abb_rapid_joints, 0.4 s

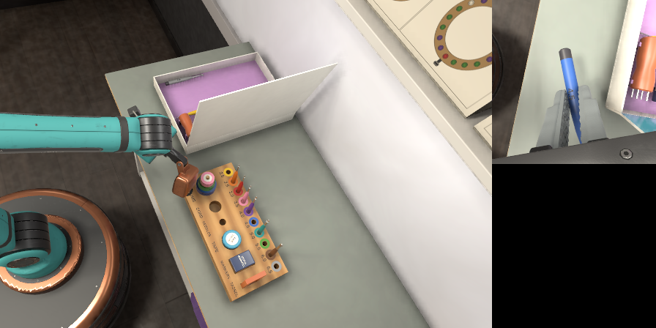R joints 21 -17 127 27 64 44, 493 -72 867, 26 33 -91, 92 19 33, 12. Camera 230 -516 1743, 43 25 -87, 74 -64 18
MoveAbsJ [21.2,-16.8,127.5,26.5,64.2,43.5], vmax, fine, tool0;
g_MoveTo 11.9;

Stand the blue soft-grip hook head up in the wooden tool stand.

MoveAbsJ [31.5,-19.1,127.7,26.7,58.5,19.1], vmax, fine, tool0;
g_MoveTo 9.4;
